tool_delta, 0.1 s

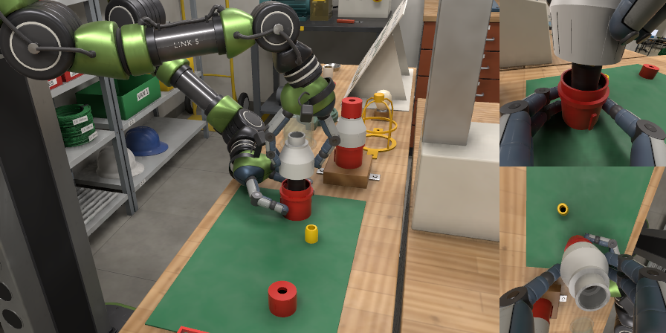R 68 377 741, -14 99 1, -99 -14 4, 55, tips 0 -36 145, 12 37 146, -12 36 146. L 59 468 744, 65 26 -71, -74 0 -68, 50, tips 0 33 145, 12 -34 146, -12 -34 146. Camera 492, -2 46 89, 100 5 0

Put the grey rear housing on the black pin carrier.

R500500503500500500485t500517497i500487498m500486498 L500500500500500500486t500484496i500513497m500515497
